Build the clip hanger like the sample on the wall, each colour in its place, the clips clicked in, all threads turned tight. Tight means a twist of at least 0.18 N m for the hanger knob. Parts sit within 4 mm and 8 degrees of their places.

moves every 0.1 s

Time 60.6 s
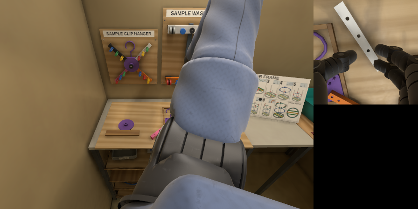C538 R556665451506600506600495492030t500473676i515525678m485526678e563478387 E430537

R495505511502455500500
R494505515501461500500e487523521
R495504513500472501500
R497502508501482501500
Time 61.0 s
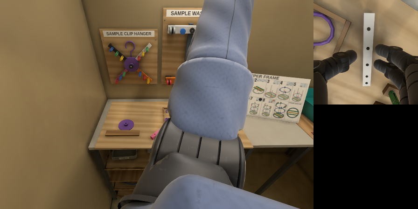C538 R554667457501600508591495542030t500473676i515526678m485526678e557480390 E430537

R499500502501492500500
hold
hold
hold
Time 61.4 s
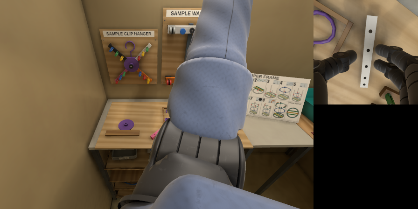C538 R554667457501600509589495546030t500473676i515525678m485526678e557480391 E430537

R503504502498501504500
R505508504497502507500
R505514503497502507500
R503517501498501505500t500503500i500496500m500497500
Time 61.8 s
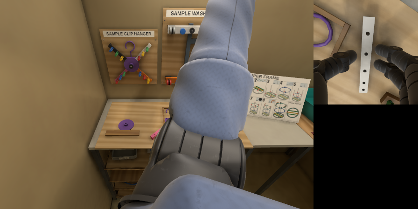C538 R554671459493600505590504544030t500473676i515525678m485526678e561485392 E430537

R501513500t500504500i500495500m500496500
R500507499t500504500i500495500m500496500
Rt500504500i500495500m500496500
Rt500504500i500495500m500496500
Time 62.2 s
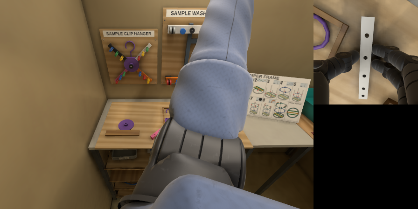C538 R554674459492600505590505543020t500478676i515519678m485521678e562488393 E430537

R501500499t500504500i500495500m500496500
Rt500499500i500499499m500496500
Rt500501500i500498499m500501500
Rt500510496i500492497m500495498
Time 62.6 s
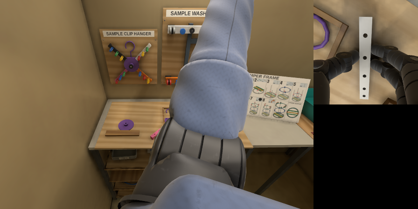C538 R554674459492600505590505543018t500478677i515518678m485519678e562488394 E430537

R501497499t500519492i500486495m500488495
R501494498500501500500t500524489i500481492m500483493
R501489497500504500500t500522490m500482493
R500486495500508500500t500521491
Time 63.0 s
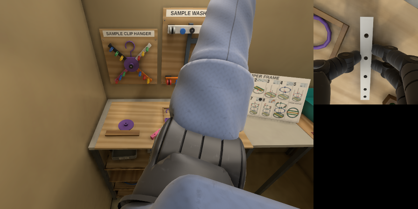C538 R554671458492600505592505539014t500481675i515517678m485519677e562486392 E430537

R499485493499516499500
R497486490498525498500
R494489487498535498500
R492494485497543499500
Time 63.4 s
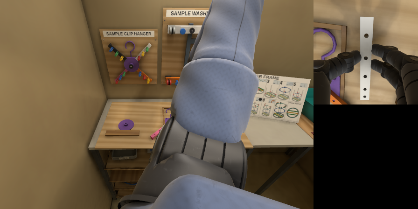C538 R553666454497600505600504497014t500481675i515517678m485518677e565481388 E430537

R492498485497547499500
R492501486496545499500
R493503487496538499500
R495504489497530500500
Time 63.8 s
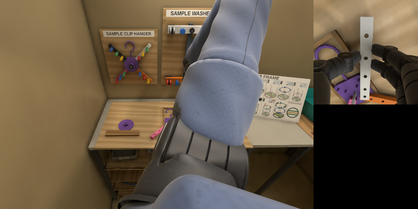C538 R549667449500600501583501444014t500481675i515517678m485518677e571483386 E430537

R497504492499520500500
R499504495499511500500
hold
hold
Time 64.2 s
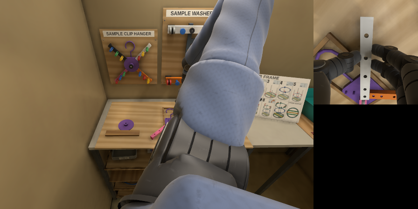C538 R548668447500600500570500428014t500481675i515517678m485518677e573485386 E430537

hold
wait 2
R501501499501501499500
R501504499501502499500
R501506498501503499500e499524516
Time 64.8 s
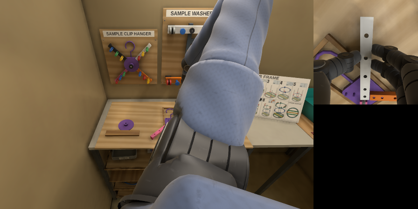C538 R548669447501600500569500427014t500481675i515517678m485518677e573486387 E430537

R501508498501503499500
R500509498
R501509498
R501506499
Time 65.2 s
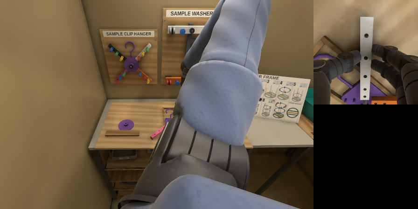C538 R548673447502600501567500425014t500481675i515517678m485518677e574489389 E430537

R501504499
hold
hold
Rt500511496i500490497m500491497
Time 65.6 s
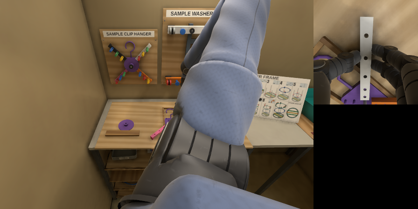C538 R548674447502600501567500425014t500481675i515517678m485518677e574490389 E430537

Rt500501500i500499500m500499500
Rt500499500i500501500m500501500
Rt500498500i500503500m500503500
Rt500497500i500504500m500504500
Rt500495500i500507500m500505500
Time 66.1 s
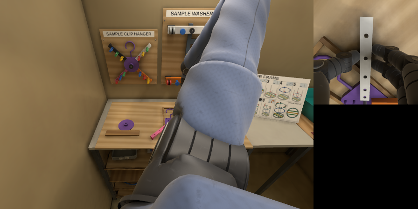C538 R548674447502600501567500425020t500478676i515520678m485521677e574490389 E430537

Rt500495500
hold
hold
Rm500501501
Rt500499501
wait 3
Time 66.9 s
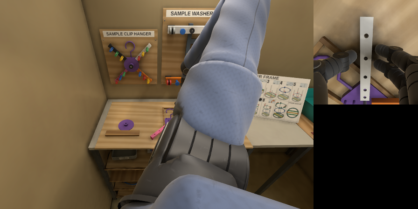C538 R548674447502600501567500425031t500472677i515526678m485526678e574490389 E430537

R500497499
R501492499
R501485499
R501477499
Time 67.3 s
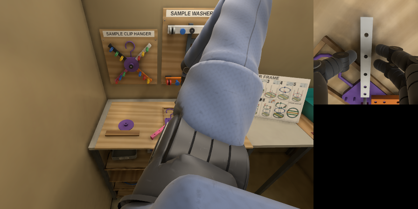C538 R548671447502600501567500425031t500472677i515526678m485526678e574487387 E430537

R504471498500499500500
R509466498500498500500
R517468498500495500500
R527473499500492499500
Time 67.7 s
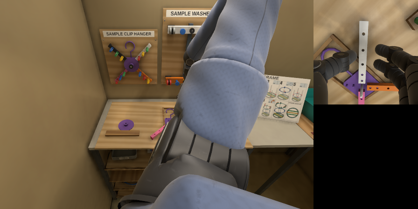C538 R552658447502600501569500428031t500472677i515526678m485526678e574477380 E430537

R538482499500489499500
R547491499500486499500
R555497499500484498500
R558499498501484498500
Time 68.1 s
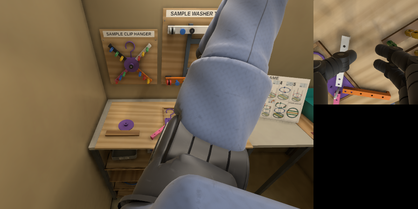C538 R571653447503600502582498443031t500472677i515526678m485526678e574472376 E430537

R559499498501484499500e503515511
R560499498501483499500e504518512
R559499498501483498500e503519514
R559500497501483498500
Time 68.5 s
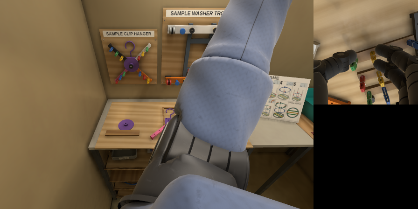C538 R596652446504600504594498465031t500472677i515526678m485526678e576472374 E430537

R558501498502483498500
R557503498502483498500
R551506497501485498500
R542512497501488499500
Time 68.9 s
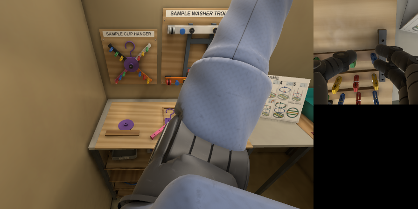C538 R620653446505600506599496490031t500472677i515526678m485526678e579476376 E430537

R531516499501492499500
R521517499501494499500
R511516498
R505513498501499499500e505527516
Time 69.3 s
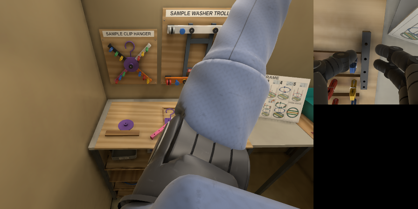C538 R630661446504600507600496499031t500472677i515526678m485526678e582483379 E430537

R501509498
hold
hold
hold
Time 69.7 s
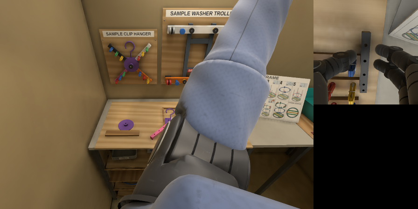C538 R630663446505600508600495499031t500472677i515526678m485526678e583485380 E430537

R501507500
R501514501
R501521501499499500500
R502523501t500505500i500496500m500495500
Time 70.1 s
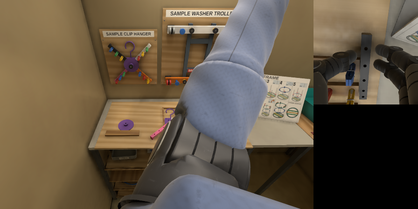C538 R630670446505600507600495500031t500472677i515526678m485526678e584489383 E430537

R501518500t500506500i500495500m500494500
R500511499t500506500i500495500m500494500
Rt500506500i500495500m500494500
R501500498t500506500i500495500m500494500
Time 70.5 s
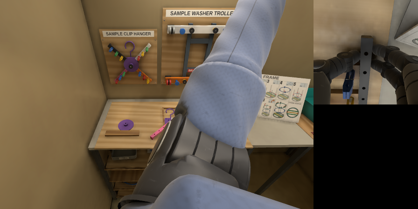C538 R630674447505600507600495500018t500479677i515520678m485520679e584494385 E430537

Rt500501499i500495500m500499499
Rt500506498i500497499m500495498
Rt500515494i500490496m500488495
Rt500524489i500485493m500482493
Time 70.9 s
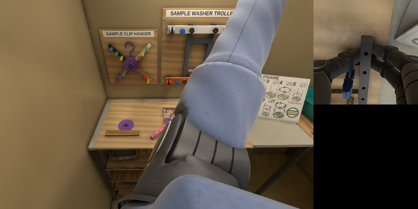C538 R630674447505600507600495500014t500481677i515518678m485518678e584494385 E430537

R502499498t500525488i500482492m500480492
R502497498m500480492
R502493497
R502487497
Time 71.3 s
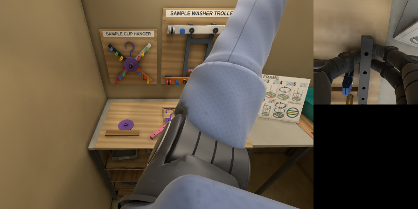C538 R631672446505600507600495500013t500482676i515518678m485518678e584493384 E430537

R502478497
R501470497e497495499
R500463497
R499458498
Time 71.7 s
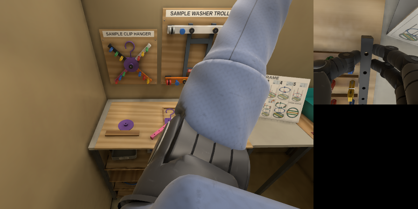C538 R630658446505600507600495500013t500482676i515518678m485518678e582483379 E430537

R494459498500499500500
R486464500500497500500
R475473500499495500500
R465481501499494501500
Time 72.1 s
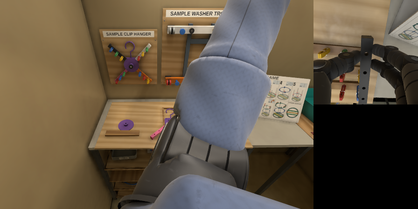C538 R624645446506600507600494504013t500482676i515518678m485518678e575471374 E430537

R455489501499493501500e481500511
R448496501499491500500e479503514
R444499501499490500500
R443500501499490500500
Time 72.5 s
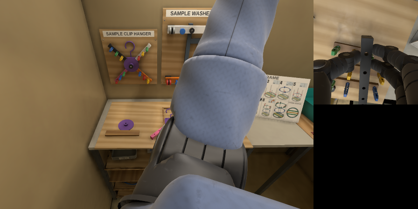C538 R599642448505600507598494519013t500482676i515518678m485518678e566465374 E430537

R443500501499490500500
R442499501499490501500
R442499501499491501500
R443500501499491500500
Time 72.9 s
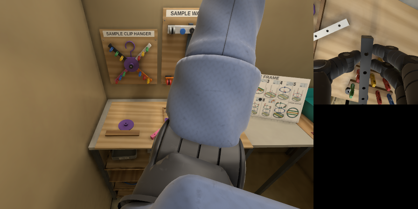C538 R577642449504600506595494531013t500482676i515518678m485518678e555461375 E430537

R443500501499490500500
R442500501499490501500
R441499501499490501500
R442499501499490500500
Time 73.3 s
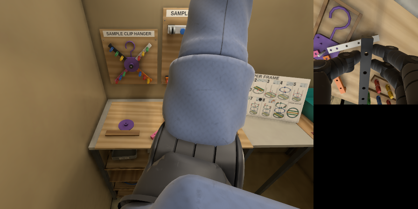C538 R548642450504600505588495547013t500482676i515518678m485518678e544459377 E430537

R442499501499490500500
R442499501499490500500
R443499501499490500500
R443500501499490500500
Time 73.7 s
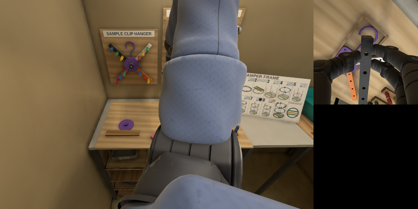C538 R526642451504600504581494558013t500482676i515518678m485518678e533459380 E430537

R447504501500491500500
R452509500500492500500
R463517500500494501500
R473525500500496501500
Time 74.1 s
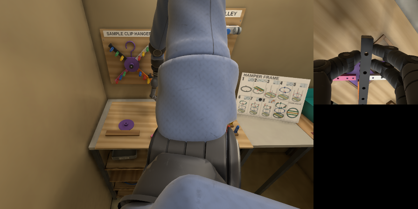C538 R504647453504600504573494568013t500482676i515518678m485518678e524463385 E430537

R484534500500497501500
R492539499
R498535499
R501529498
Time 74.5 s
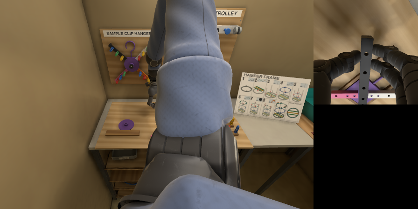C538 R501661453504600503572495569013t500482676i515518678m485518678e522475394 E430537

R501520497
R500512497
R500505499
hold
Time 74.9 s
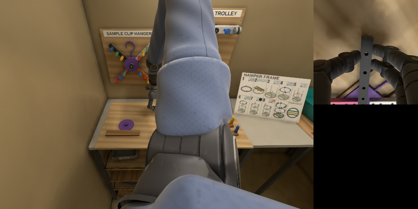C538 R501668453503600504572495569013t500482676i515518678m485518678e522480397 E430537

hold
hold
R501501499500499499500
R501502500
R501505500499499499500
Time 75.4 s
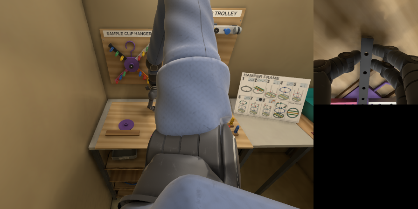C538 R501669453504600504572494570013t500482676i515518678m485518678e521480398 E430537

R501507500
R501508499500500499500
R500508498
R500507498
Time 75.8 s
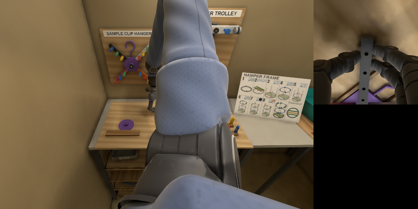C538 R501673453506600503571494570013t500482676i515518678m485518678e520483400 E430537

R501505498
hold
hold
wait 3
R499499499
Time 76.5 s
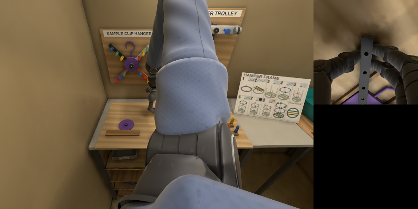C538 R501674453505600503571494570013t500482676i515518678m485518678e520484400 E430537

hold
Rt500523490i500482493m500480492
R500499498
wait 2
Rt500512496i500491497m500490497
